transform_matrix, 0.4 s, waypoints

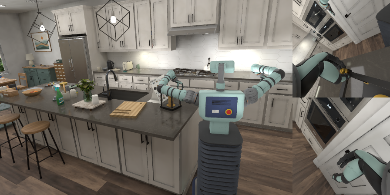R 494 -460 252, 0 0 -100, -5 -100 0, 26, tips 13 19 105, 20 59 106, 6 58 105. L 490 355 203, -1 0 -100, -35 94 0, 16, tips 15 -25 104, 20 -53 105, 5 -53 105. Base. Camera -1515 196 786, 92 25 -31, 24 -97 -6
right matrix: 0.999 -0.050 0.004 0.494 -0.050 -0.999 -0.001 -0.460 0.004 0.001 -1.000 0.252; gripper: 0.026; thumb: 0.013 0.019 0.105; index: 0.020 0.059 0.106; middle: 0.006 0.058 0.105
left matrix: -0.937 -0.350 -0.005 0.490 -0.350 0.937 0.000 0.355 0.005 0.002 -1.000 0.203; gripper: 0.016; thumb: 0.015 -0.025 0.104; index: 0.020 -0.053 0.105; middle: 0.005 -0.053 0.105
base: 0.000 0.000 0.000

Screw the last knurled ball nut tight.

right gripper: 0.027; thumb: 0.012 0.019 0.104; middle: 0.006 0.059 0.105
left matrix: -0.937 -0.350 -0.006 0.490 -0.350 0.937 0.000 0.355 0.005 0.002 -1.000 0.203; gripper: 0.025; thumb: 0.013 -0.021 0.104; index: 0.020 -0.058 0.105; middle: 0.005 -0.058 0.105
